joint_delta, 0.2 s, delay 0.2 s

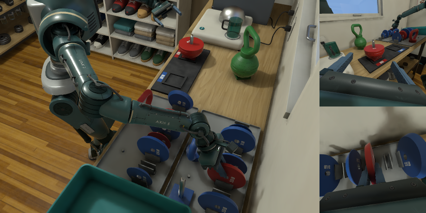R joints 84 77 -102 66 79 -46 -149, 505 -668 933, 42 -30 -86, -57 -82 1, 14. L joints 43 59 -59 70 -15 62 -127, 534 267 973, 34 -94 -10, -89 -29 -35, 110. Torso joints 434. Base. Camera 214 -1071 1712, 13 68 -72, 98 -19 0

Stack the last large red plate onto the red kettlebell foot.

R584546567578457365541486 L498501501500501501498500 B500500500
